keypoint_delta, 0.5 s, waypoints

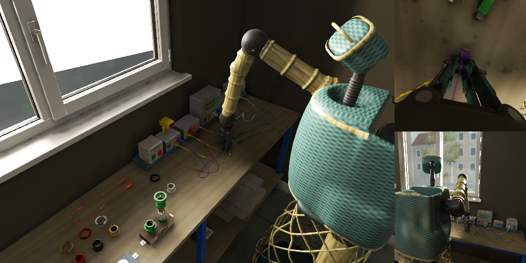R 187 1139 1384, 4 100 5, 69 1 -72, 21. Camera 1162, 0 59 81, 100 -1 0

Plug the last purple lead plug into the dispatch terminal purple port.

R501504500510500489493500506
